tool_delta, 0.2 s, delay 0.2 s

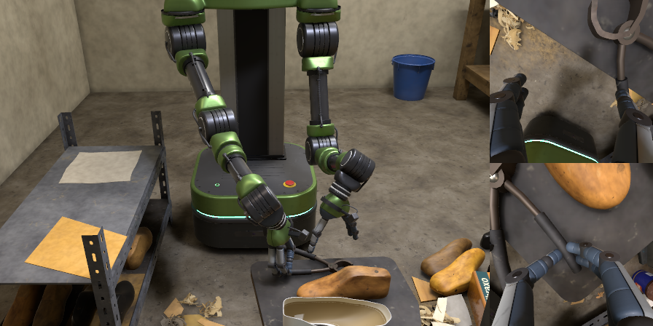R 88 840 1016, 13 97 -19, -49 -10 -87, 11, tips 0 -21 144, 12 1 143, -12 13 144. L 235 833 1135, 1 100 -3, -88 -1 -47, 126, tips 0 78 144, 12 -74 147, -12 -74 147. Camera 1129, -1 45 89, 100 2 0

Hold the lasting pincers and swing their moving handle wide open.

R497502504500499501489t500531485i500483490m500482491 L508524502507499500482t500474508
